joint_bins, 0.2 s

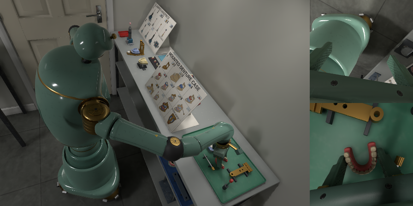R joints 97 45 -96 58 -134 88 48, 652 -468 874, 19 -30 -94, -84 -55 1, 60. L joints -17 85 -52 125 -156 33 -23, 113 339 650, -8 -26 -96, 96 24 -15, 110. Torso joints 260. Base. Camera 74 -733 1744, 32 61 -72, 93 -35 11

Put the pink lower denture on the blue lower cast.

139 130 126 131 127 139 122 116 128 128 128 128 128 128 128 255 128 128 128 128
